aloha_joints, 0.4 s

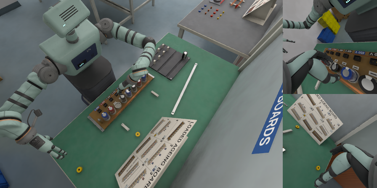R joints 36 86 21 109 119 -115 64, 501 -423 230, 0 0 -100, 100 0 0, 81, tips 13 -10 103, 18 89 104, 3 90 105. L joints 91 40 -51 92 140 -99 -18, 488 -4 116, 0 0 -100, 47 88 0, 40, tips 14 -13 105, 21 -66 106, 5 -66 105. Torso joints 121. Base. Camera 835 -227 832, -32 34 -89, 77 64 -3
[1.587, 0.703, -0.883, 1.613, 2.442, -1.736, -0.306, 0.50, 0.014, -0.013, 0.105, 0.021, -0.066, 0.106, 0.005, -0.066, 0.105, 0.628, 1.504, 0.359, 1.900, 2.081, -2.012, 1.112, 1.00, 0.013, -0.010, 0.103, 0.018, 0.089, 0.104, 0.003, 0.090, 0.105, 0.121, 0.000, 0.000, 0.000]

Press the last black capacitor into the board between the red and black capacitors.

[1.476, 1.095, -0.783, 1.831, 2.357, -1.563, -0.058, 0.54, 0.013, -0.011, 0.105, 0.020, -0.067, 0.106, 0.005, -0.067, 0.105, 0.626, 1.501, 0.361, 1.898, 2.079, -2.013, 1.110, 1.00, 0.013, -0.010, 0.103, 0.018, 0.089, 0.104, 0.003, 0.090, 0.105, 0.121, 0.000, 0.000, 0.000]
